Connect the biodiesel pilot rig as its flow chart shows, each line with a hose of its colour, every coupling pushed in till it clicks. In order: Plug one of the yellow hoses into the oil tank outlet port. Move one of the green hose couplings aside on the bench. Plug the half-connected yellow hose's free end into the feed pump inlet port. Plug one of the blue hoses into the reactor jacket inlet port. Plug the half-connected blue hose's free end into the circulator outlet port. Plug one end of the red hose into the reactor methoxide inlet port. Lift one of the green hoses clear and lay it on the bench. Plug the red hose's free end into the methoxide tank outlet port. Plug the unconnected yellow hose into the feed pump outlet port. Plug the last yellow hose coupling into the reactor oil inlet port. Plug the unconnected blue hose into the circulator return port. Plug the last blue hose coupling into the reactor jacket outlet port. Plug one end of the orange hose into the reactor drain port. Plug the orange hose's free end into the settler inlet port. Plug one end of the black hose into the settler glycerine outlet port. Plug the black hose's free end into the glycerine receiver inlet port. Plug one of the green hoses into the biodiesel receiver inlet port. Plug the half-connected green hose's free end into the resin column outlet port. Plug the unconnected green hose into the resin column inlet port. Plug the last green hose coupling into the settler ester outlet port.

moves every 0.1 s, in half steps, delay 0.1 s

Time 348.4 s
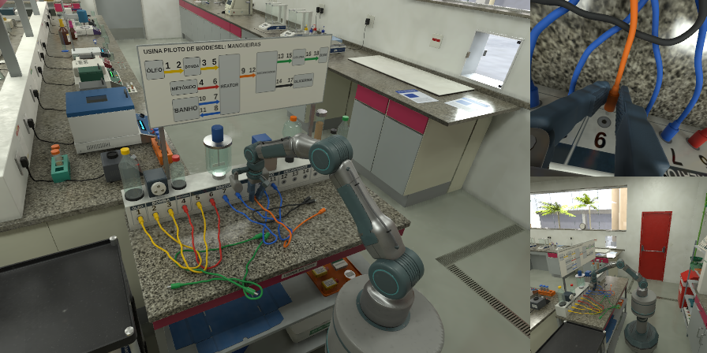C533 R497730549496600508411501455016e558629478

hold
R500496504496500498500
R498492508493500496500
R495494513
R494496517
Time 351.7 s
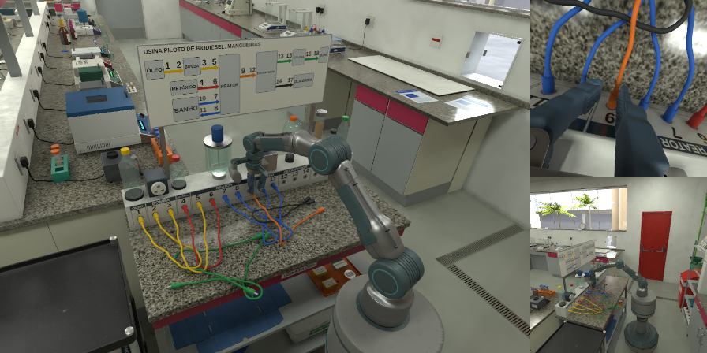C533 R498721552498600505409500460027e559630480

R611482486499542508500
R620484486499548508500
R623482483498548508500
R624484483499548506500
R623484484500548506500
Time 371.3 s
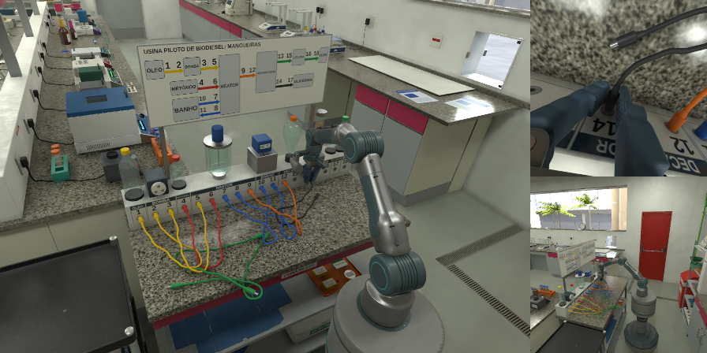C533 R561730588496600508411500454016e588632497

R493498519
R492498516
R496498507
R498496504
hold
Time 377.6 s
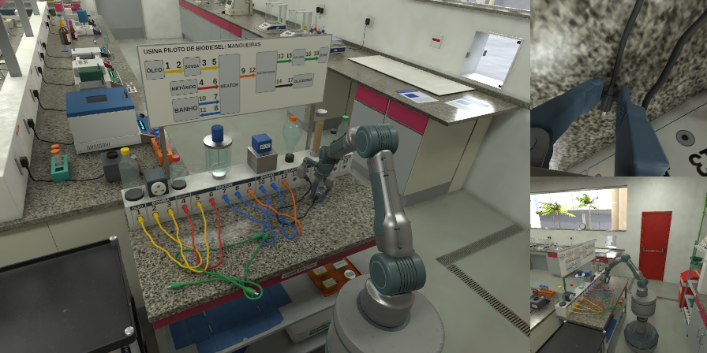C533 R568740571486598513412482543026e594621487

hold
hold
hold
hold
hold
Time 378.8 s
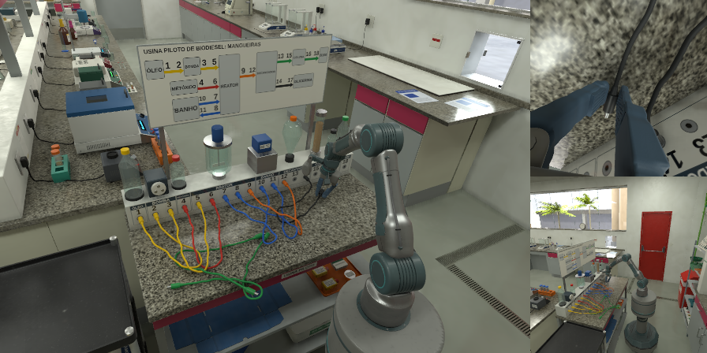C533 R576735571486598512410483541017e597619486

R585468521498474490500
R584474526498466488500
R579478532498462488500
R569484539499458488500
R556488545502454487500
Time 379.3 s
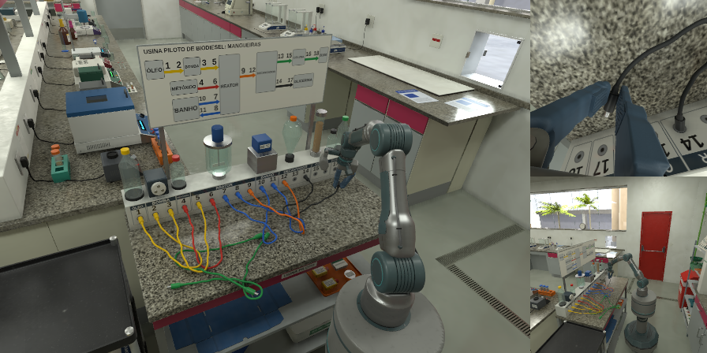C533 R597728578492599508401491514015e605620488

R545494546503454490500
R532496548502454492500
R520500552503456492500
R511504558503458494500
R498508559503464497500
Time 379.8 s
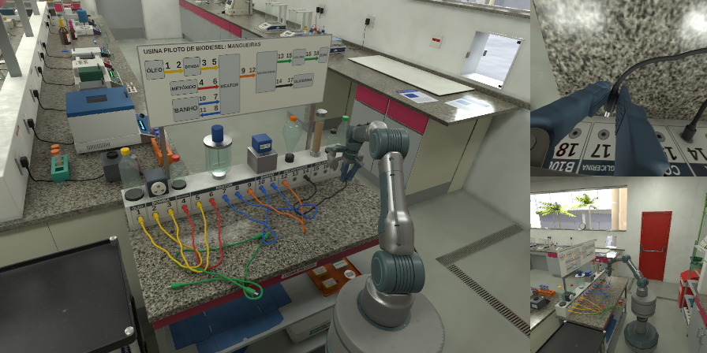C533 R606727589496600506403497478014e609628497

R491510556503472497500
R486508542503480499500
R489504526503488499500
R494500513
hold
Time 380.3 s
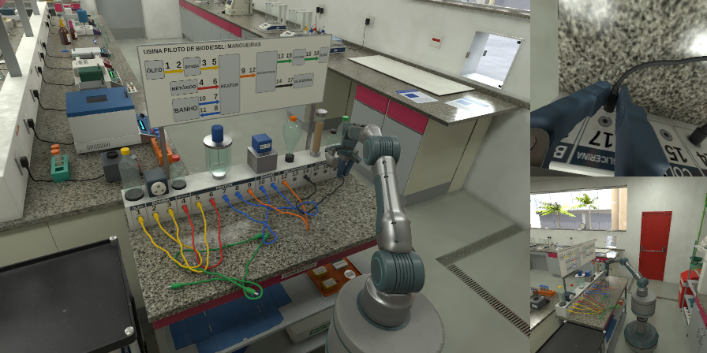C533 R604730602496600507410500456014e608640506

hold
R499496497500498500500
hold
hold
R500496500495498497500
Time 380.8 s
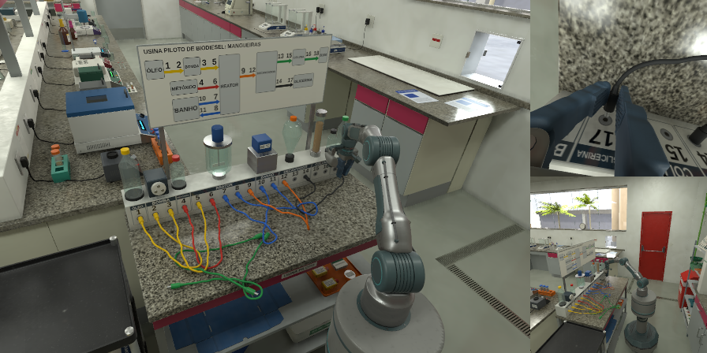C533 R604730603496600507410500456014e608640506

R499496502489498495500
R498496504487498491500
R496496503487498491500
R495494504490498493500
R495496506
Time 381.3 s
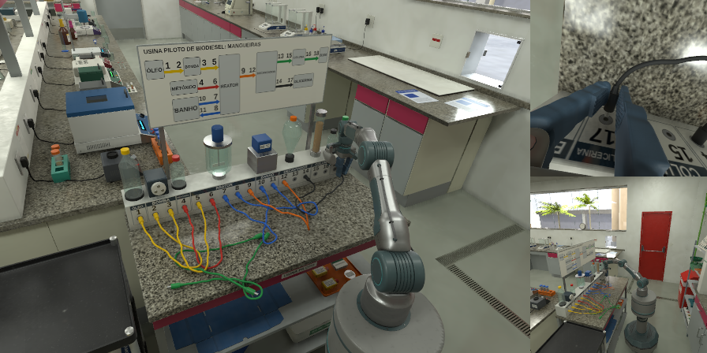C533 R603729604501600497411500455014e606648511

R495498509
R495498509
R495494509
R495490506
R498488504
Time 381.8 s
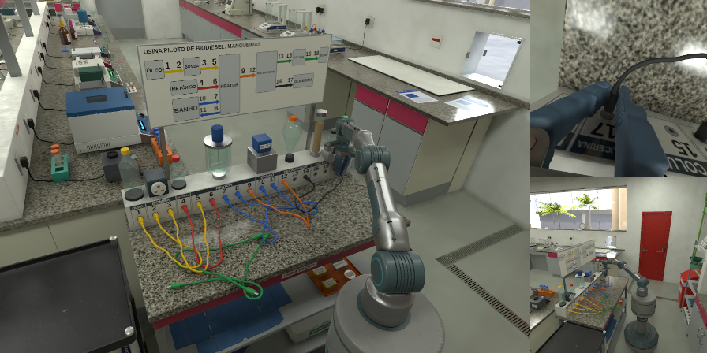C533 R602729606502600495411500455014e605654514

R498486504
R498486504
hold
R499496502
R498500504
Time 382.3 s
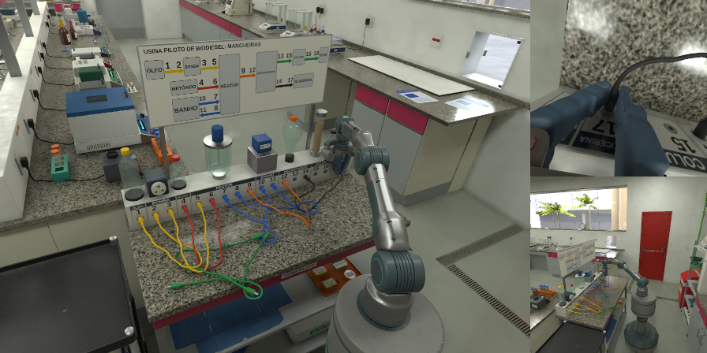C533 R602728606502600495411500455014e605655515

R496502507
R495502511
R494502512
R492502516
R492502516
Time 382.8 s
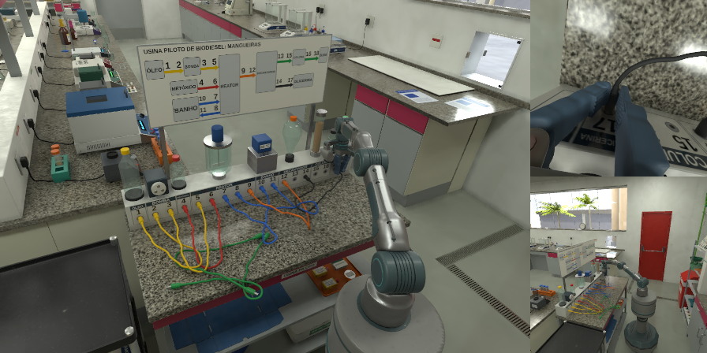C533 R602728607502600495411500455014e605658516

R494502512
R495500506
R496500503
R497500501
R497500501502498501500
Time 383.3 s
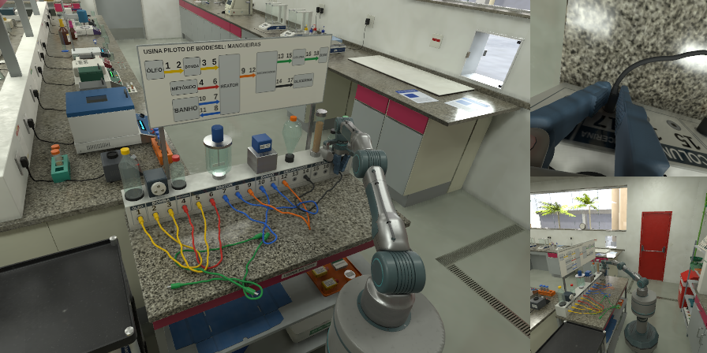C533 R601728608502600496411500455014e604660517

hold
hold
hold
R498500499502498501512
R499500497
R497500496
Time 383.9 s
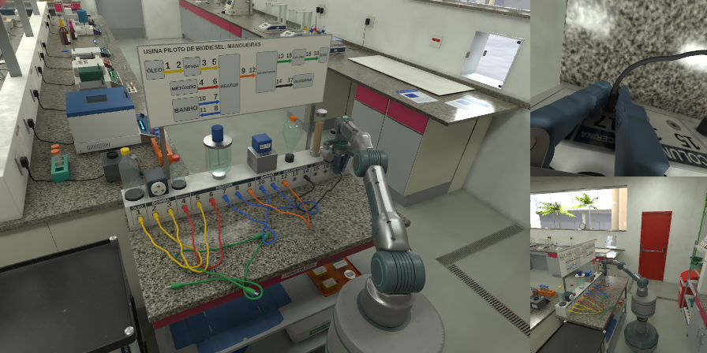C533 R601728608501600496411500455014e605658516

R497498496
hold
R500496496
hold
hold
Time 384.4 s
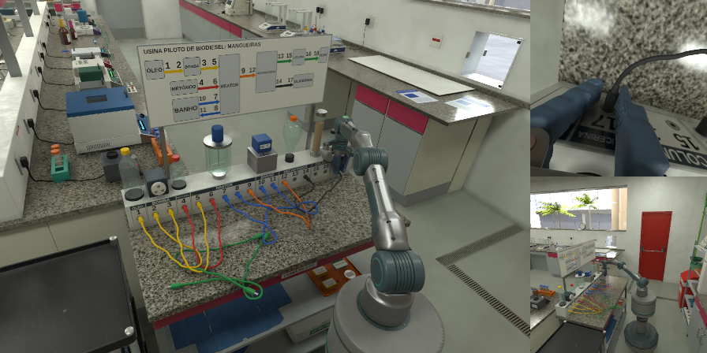C533 R601729608501600497411499454026e604657516

hold
hold
R501478489
R501456480
R491430461
R474420446
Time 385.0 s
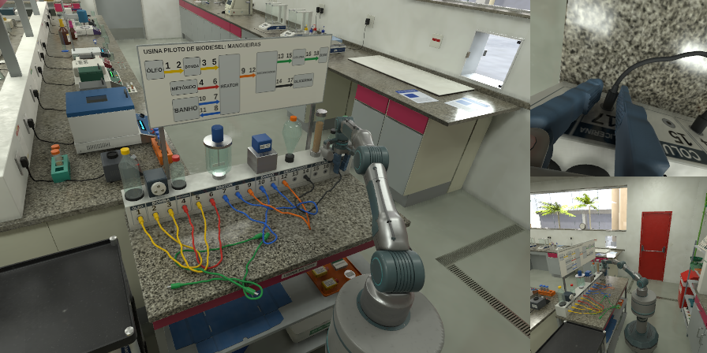C533 R601725607501600497411500454026e605653514

R448424430502500501500
R430440418504500502500
R416454409505500503500
R412462405505500503500
R411468402504500502500
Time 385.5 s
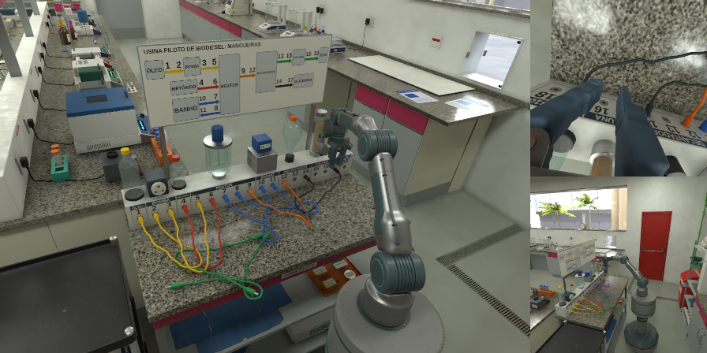C533 R587709589500600500411500454026e599628496

R411472402504500502500
R411476402503500504500
R411476402503500504500
R411476402503500504500
R411476402504500505500
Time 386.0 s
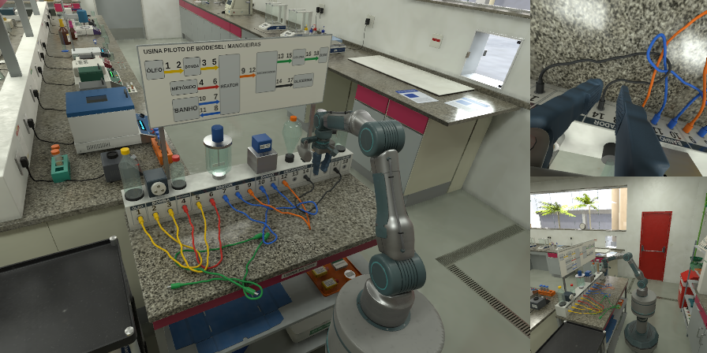C533 R565703564499600504411501455026e593612475

R411476402504500505500
R411476402503500504500
R410478404503500504500
R411478402503500504500
R411476402504500505500
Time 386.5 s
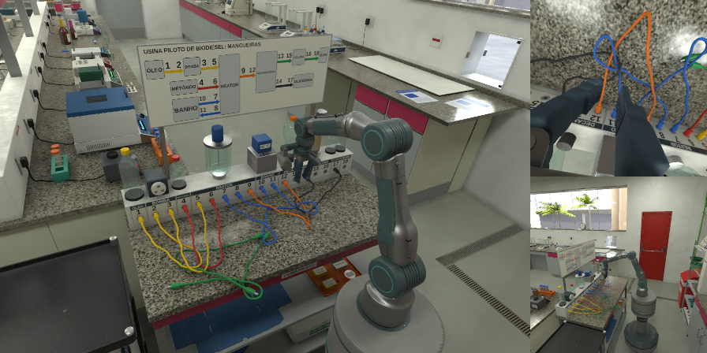C533 R541697539497600509411501455026e589604456

R411476402504500505500
R412476404503500504500
R412476404503500504500
R410476403503500504500
R410478403503500504500
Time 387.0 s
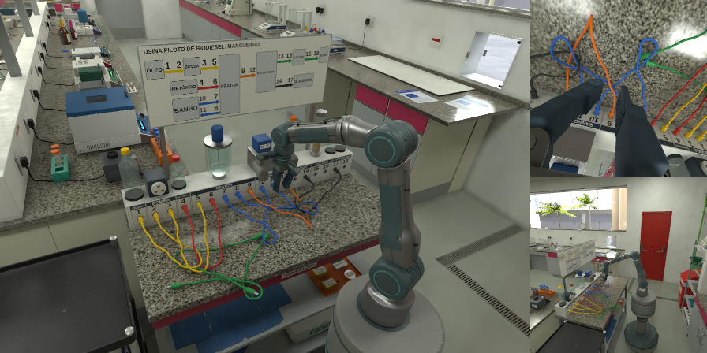C533 R519692515495599513411501455026e587601443

R411478406504500504500
R413478406
R421478413503500504500
R430480422503500504500
R440484436
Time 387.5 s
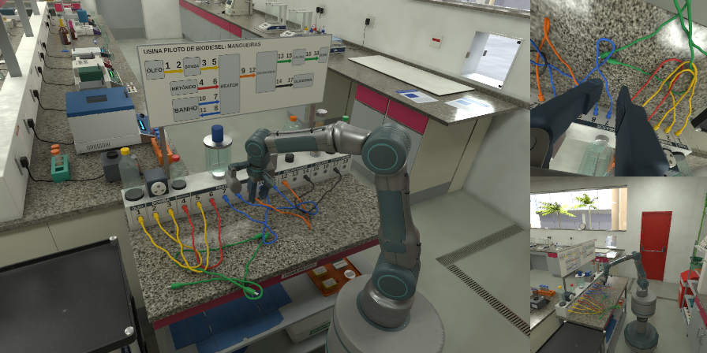C533 R496687490493598517410501456026e582601437

R453486447501500503500
R467490463
R479492474501500503500
R491494487
hold
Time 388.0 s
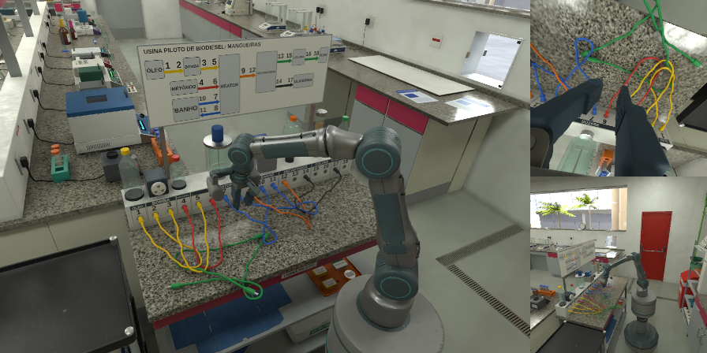C533 R485684478492598519410501456026e577602434

hold
hold
R503498499
hold
R504498500
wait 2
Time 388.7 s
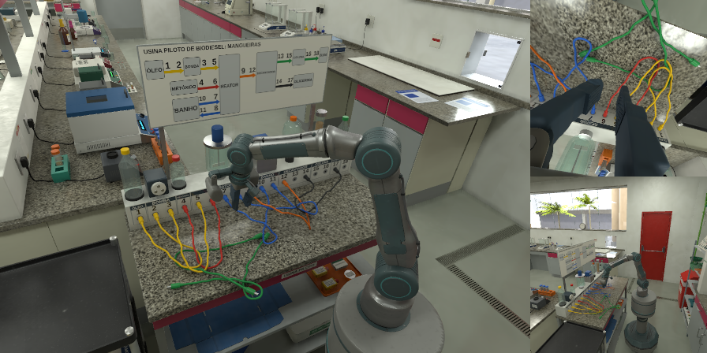C533 R484684478491598519410501456026e577602434

hold
R503500495500488500500
R504506488497474501500
R506512480497458501500
R508516475497444501500
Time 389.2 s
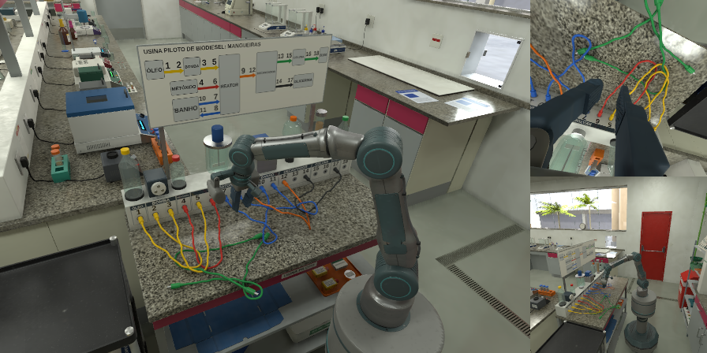C533 R485686477489598517416500445026e578602434

R508520469497434500500
R509520467494430500500
R508522467494430500500
R510522467494428499500
R513522467495428498500
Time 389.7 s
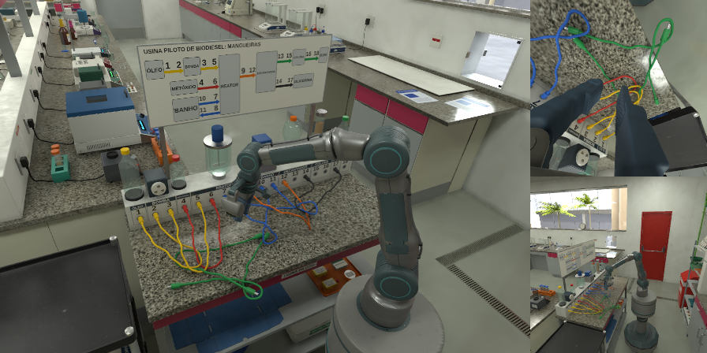C533 R486692469482598504462497408026e582601433

R512520466495428497500
R512522467497428496500
R512522467498428496500
R512522467496428496500
R512522468497428495500
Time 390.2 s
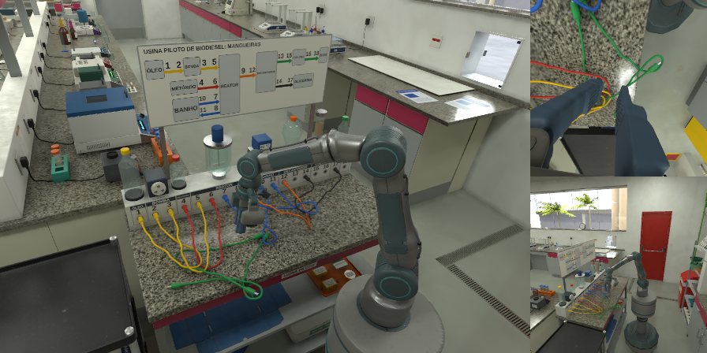C533 R488698461487599491525494403026e580601434

R513522468497428495500
R513522469498428495500
R514522468499428494500
R513522469501428496500
R514522471502428496500
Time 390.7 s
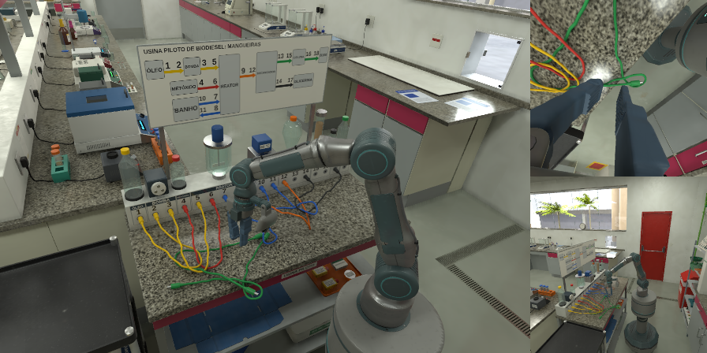C533 R491704453499599484578491439026e574603435

R514520471501428494500
R514522470502428495500
R513522470501428496500
R513522473501428496500
R512520473504428496500
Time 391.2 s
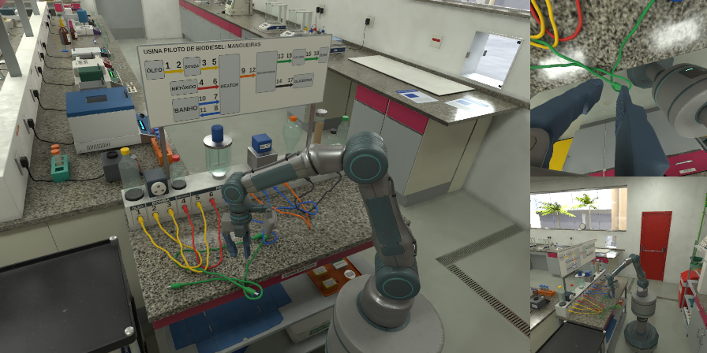C533 R494711445512599489599487499026e569605433

R512522473504428498500
R512522472504428499500
R511522474504430499500
R510520474505430498500
R509518475506436499500
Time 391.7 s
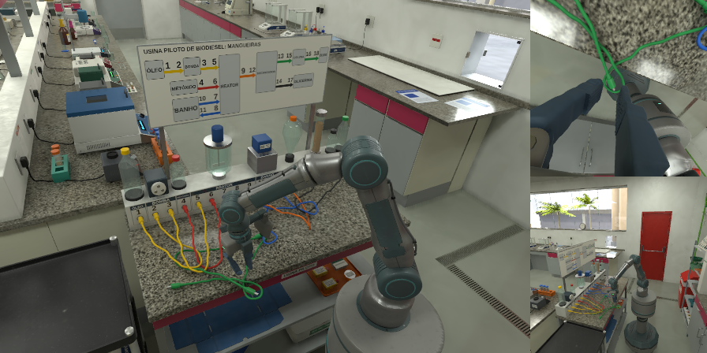C533 R496717439517599503580484558026e566606428

R507516477503442500500
R506514480501452501500
R506510485501462502500
R505506490503472501500
R502504492503482501500
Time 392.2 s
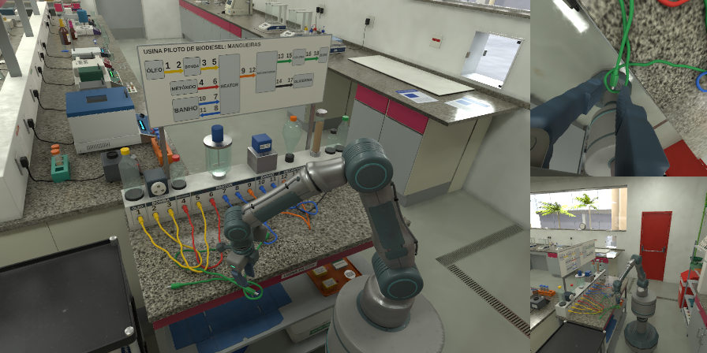C533 R498721434514598513546482587026e567605424

R503500496500490500500
R504498498
hold
hold
R502514506497502508500
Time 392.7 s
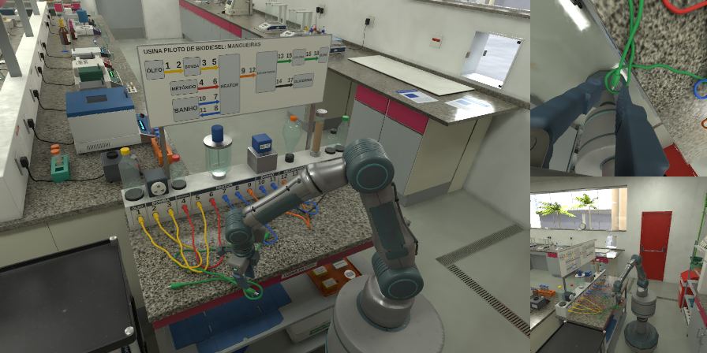C533 R498722434513598514540482590026e567605423

R504532514491502515500
R504546520487502521500
R504550520486502522500
R504550514489500518500
R502546510492500512500
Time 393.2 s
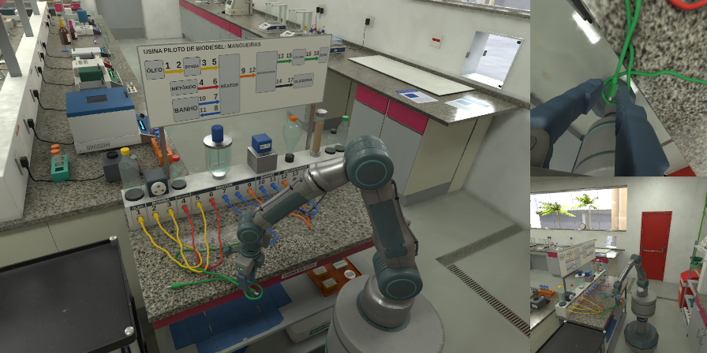C533 R498732438499600505543496590026e569605426

R502538504497500508500
R503532501
R504524498
R504518498
R504512498
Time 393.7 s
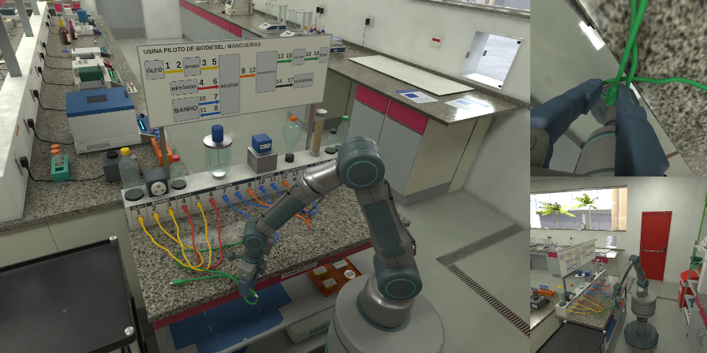C533 R498741439495600503543500590026e565607428

hold
hold
hold
hold
R502502499504504505500
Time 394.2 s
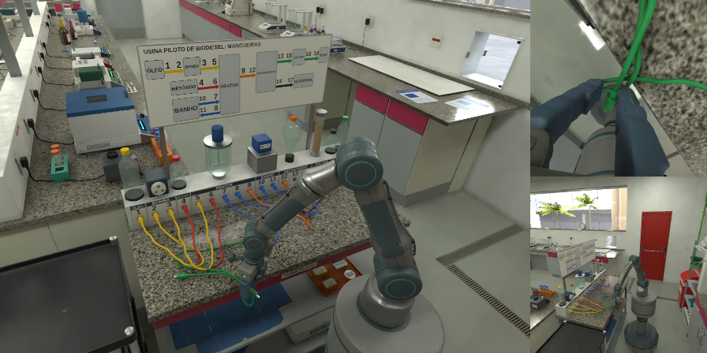C533 R498742438494600503543500590026e564607428

R503506501510506511500
R504510500514508515500
R505510502512506514500
R504504500507504510500
hold
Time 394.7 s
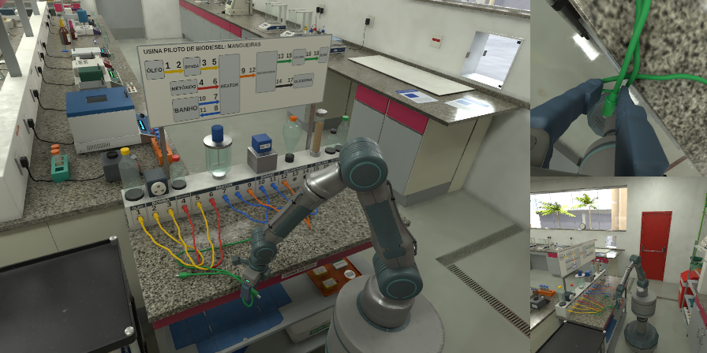C533 R499744439485598512548497588026e565606426

R502498499
hold
hold
hold
R504500498500500500474
R505500497
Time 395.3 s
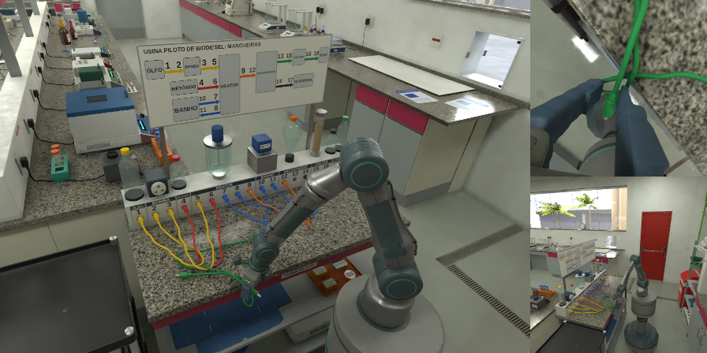C533 R499744439485598512549497587026e566606426

R505500497
hold
hold
R500480500497506495500
R498458501494512489500
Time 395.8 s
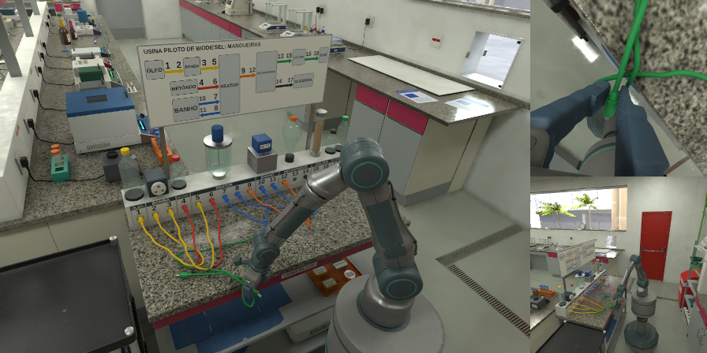C533 R499744439485598512549496587015e566606426

R496440502490518485500
R497432502487522482500
R493428500487526482500
R491428497487530485500
R489434498487534487500
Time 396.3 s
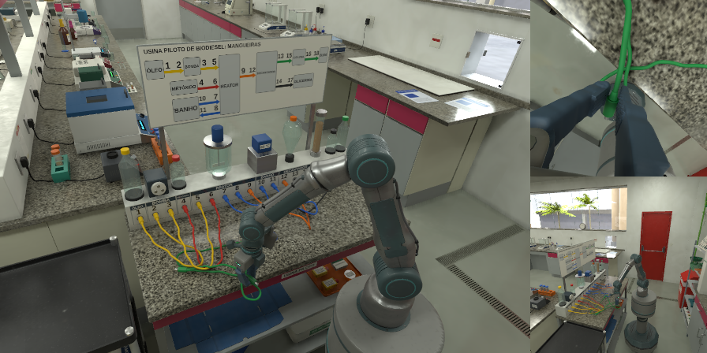C533 R498731439498600505562497579015e570604427

R486434499488536489500
R480428497487542490500
R476420497485550492500
R471412498483558492500
R469406497480562495500
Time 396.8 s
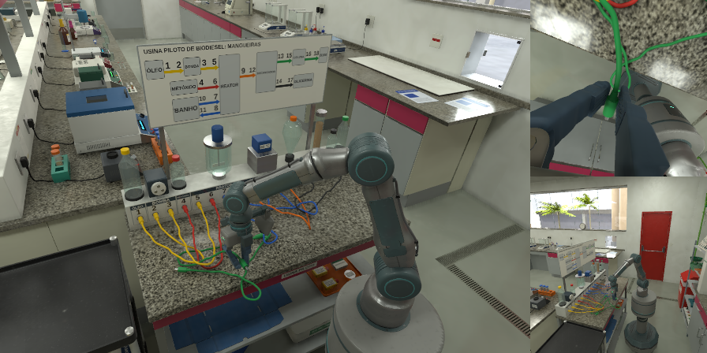C533 R492710439508599490588498548015e571604429

R467402495479562497500
R468400495477562498500
R466396496478562499500
R466394500476562501500
R466390500476562506500
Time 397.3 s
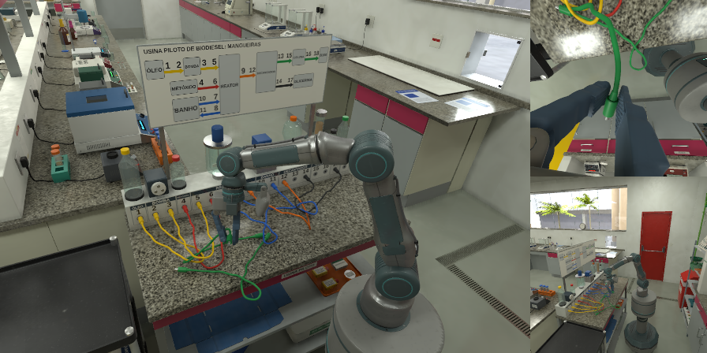C533 R483685438499595469600499494015e572604432

R466386504475560509500
R466382504476560512500
R464380506477560514500
R467378509479558516500
R469378510478554518500
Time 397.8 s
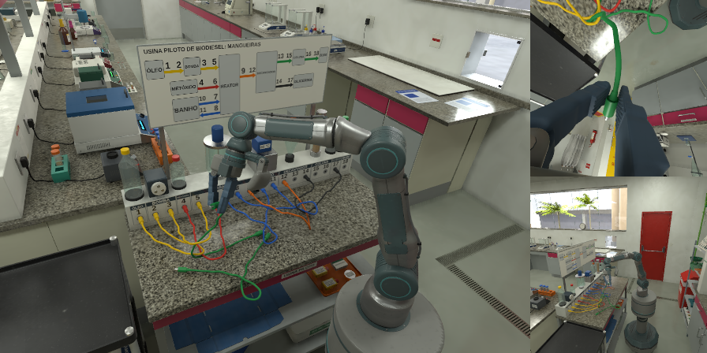C533 R473655439471586458582500443015e580601433

R471382512480552520500
R471384513484550521500
R475384513486548522500
R478382513488546523500
R480382513490542524500
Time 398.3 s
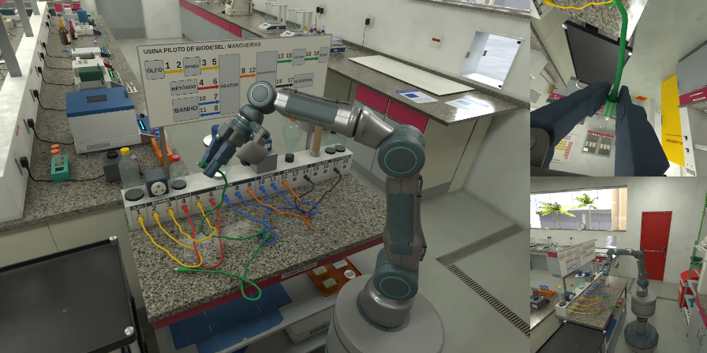C533 R466626443439572466549500413015e590598431

R482382513492540525500
R486382513494538525500
R491380514495536526500
R494380513495532526500
R495382513497528524500
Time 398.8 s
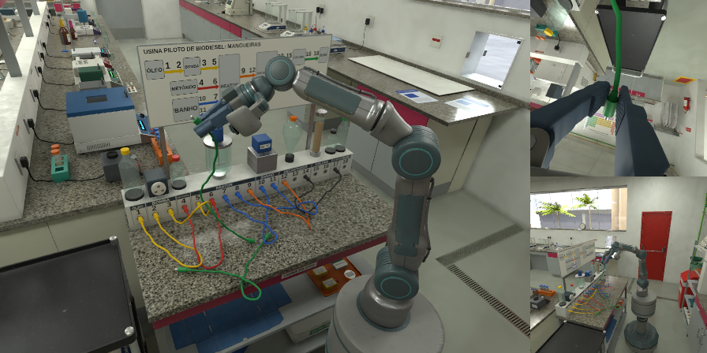C533 R461596447417555486517500401015e596597427

R498384514498526524500
R499386512500524524500
R501390512501522522500
R502396512502520520500
R502410510502518518500
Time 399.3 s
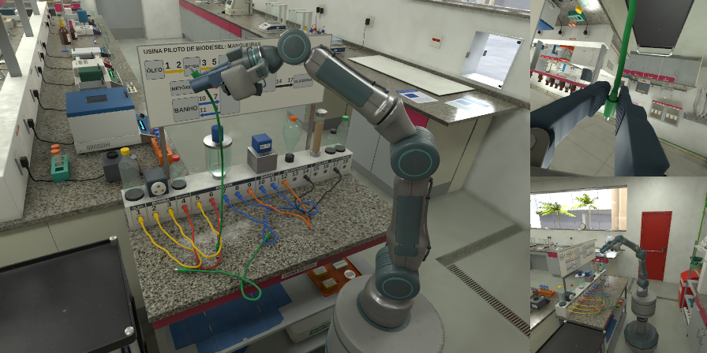C533 R460567451408538505495500400015e595597427

R502424508503516516500
R504444504501510514500
R504462504501506510500
R506478501501504506500
hold
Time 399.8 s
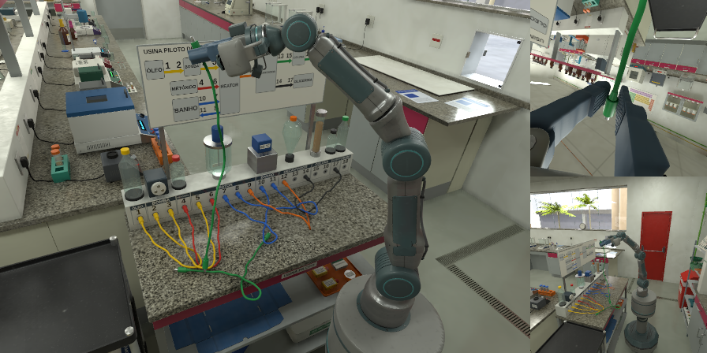C533 R460552453405527515485500401015e590598427

hold
R504498497
hold
hold
hold
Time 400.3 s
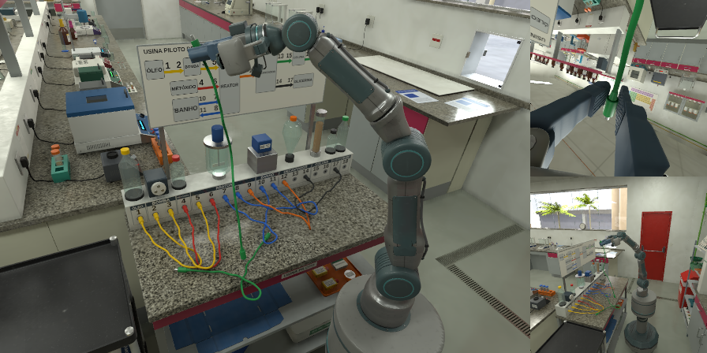C533 R460552453405527515484500401015e590598427

hold
hold
hold
hold
hold
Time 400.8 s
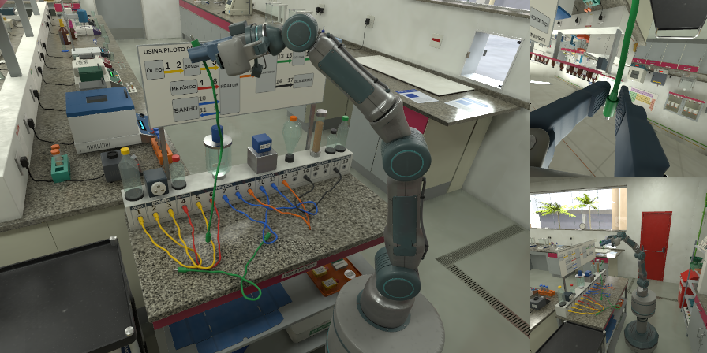C533 R460552453405527515484500401015e590598427

hold
hold
hold
hold
hold
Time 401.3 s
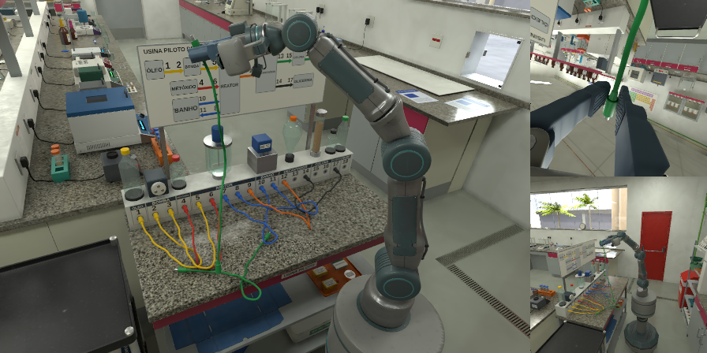C533 R460552453405527515484500401015e590598427

hold
hold
hold
hold
hold
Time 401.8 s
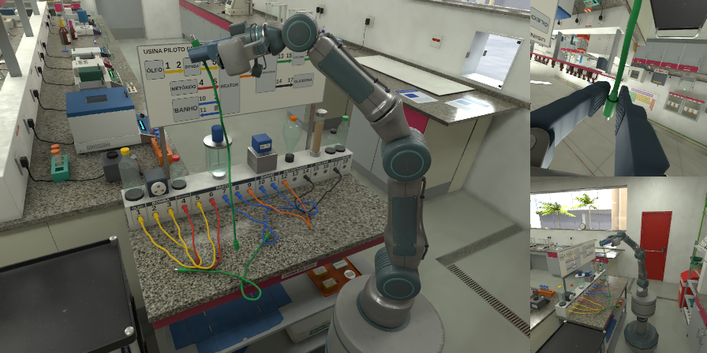C533 R460552453405527515484500401015e590598427

hold
hold
hold
hold
hold
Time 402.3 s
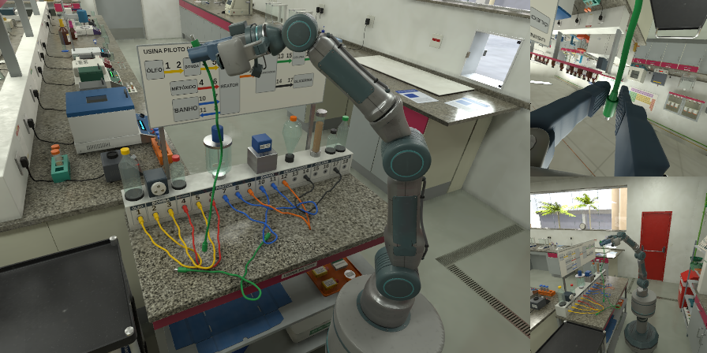C533 R460552453405527515484500401015e590598427

hold
hold
hold
hold
hold
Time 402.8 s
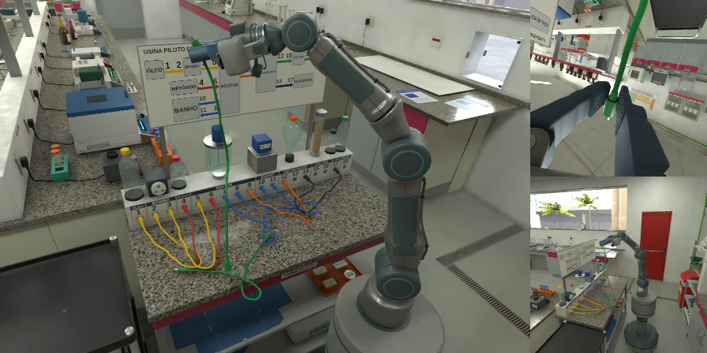C533 R460552453405527515484500401015e590598427

hold
hold
hold
hold
hold
